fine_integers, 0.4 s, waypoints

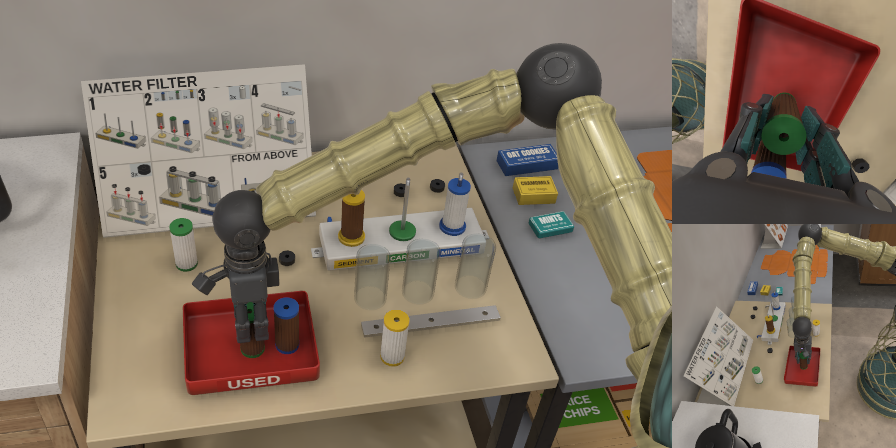R 763 -163 79, -1 0 -100, 75 -66 -1, 39. Camera 135 426 1132, 44 -57 -70, -78 -63 2
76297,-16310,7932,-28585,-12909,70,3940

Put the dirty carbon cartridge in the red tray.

76316,-16344,7801,-28586,-12909,65,6558
